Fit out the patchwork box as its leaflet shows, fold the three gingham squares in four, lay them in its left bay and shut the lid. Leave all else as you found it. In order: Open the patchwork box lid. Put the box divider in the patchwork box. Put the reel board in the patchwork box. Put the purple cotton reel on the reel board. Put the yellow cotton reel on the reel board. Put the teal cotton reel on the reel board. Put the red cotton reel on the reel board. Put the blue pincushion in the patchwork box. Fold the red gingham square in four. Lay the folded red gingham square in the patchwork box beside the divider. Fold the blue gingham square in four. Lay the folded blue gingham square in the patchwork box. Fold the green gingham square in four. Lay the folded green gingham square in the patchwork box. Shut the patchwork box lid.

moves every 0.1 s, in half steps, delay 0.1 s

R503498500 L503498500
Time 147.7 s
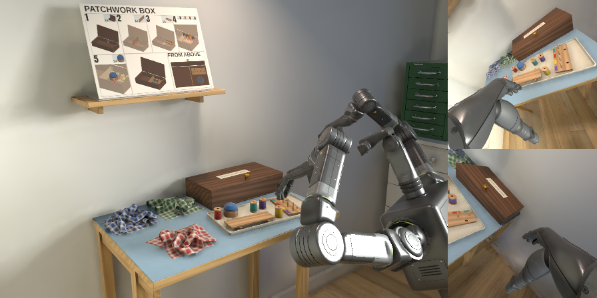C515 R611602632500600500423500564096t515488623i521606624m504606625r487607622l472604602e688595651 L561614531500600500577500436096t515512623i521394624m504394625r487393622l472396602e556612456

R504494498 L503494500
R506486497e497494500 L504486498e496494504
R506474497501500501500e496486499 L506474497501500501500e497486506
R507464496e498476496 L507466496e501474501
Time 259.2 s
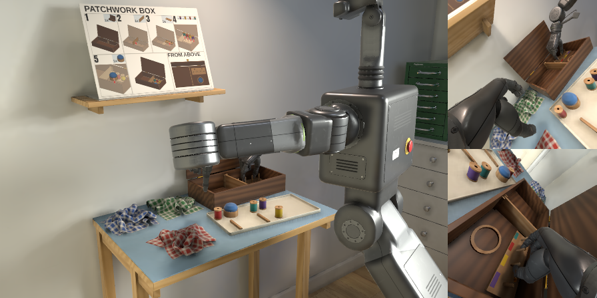C515 R529639655490599513419499441025t515520624i515573625m506545563r490543556l478541551e620564644 L485607559493594533518534408073t515498625i524410626m506409625r490460566l479461560e489549445

R501502499
R501502499
R503504500
R503506500
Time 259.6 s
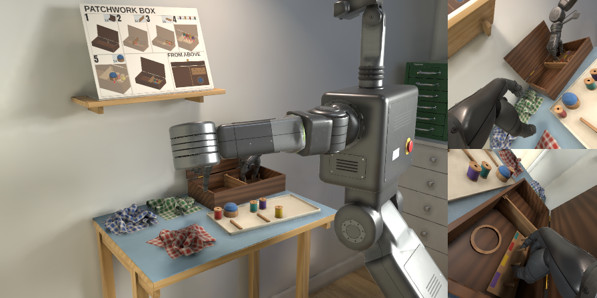C515 R528640655490599513419499441025t515520624i515573625m506545563r490543556l478541551e620565644 L485607559493594533518534408073t515498625i524410626m506409625r490460566l479461560e489549445

hold
R501506499
hold
hold
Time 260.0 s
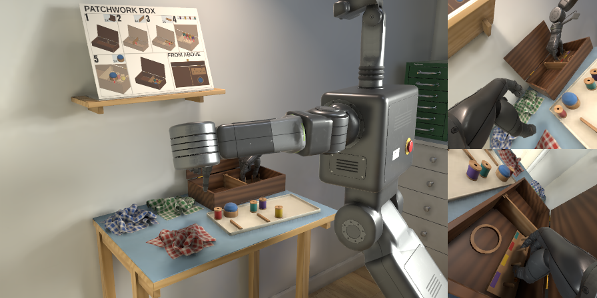C515 R528640656490599513419499441024t515520624i515573625m506545563r490543556l478541551e619565644 L485607559493594533518534408073t515498625i524410626m506409625r490460566l479461560e489549445

hold
R504500498t501518497i503482496m500500501l501500501e499494501
R504496498r500500501
Rt501506499i501494499r500500501l500500501
R503498497t502497500i499502500m500500499r500500499l500500499
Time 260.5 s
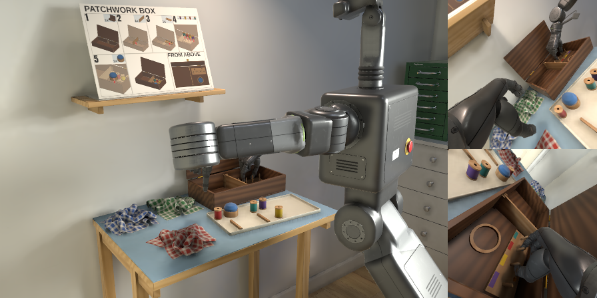C515 R528640656490599513419499441012t513528623i516566624m506545564r490543557l478541552e619564644 L485607559493594533518534408073t515498625i524410626m506409625r490460566l479461560e489549445

Rt500487502i498512502m500500499r500500499
Rt500490501i499509501l500500499
Rt500492500i500507500m500499502r500499502l500499501
Rt500494500i500506500m500499506r500500504l500499503
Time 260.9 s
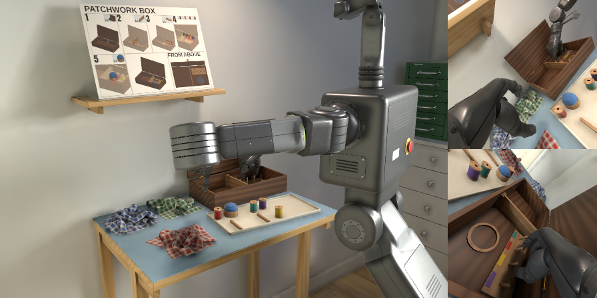C515 R529640656490599513419499441026t514518624i515575625m506545563r490543556l478541551e619564644 L485607559493594533518534408073t515498625i524410626m506409625r490460566l479461560e489549445

Rr500499503l501498504
Rt501497500m500500506r500499506l501499505
Rt501499500i500501500m500500506
Rr500499505
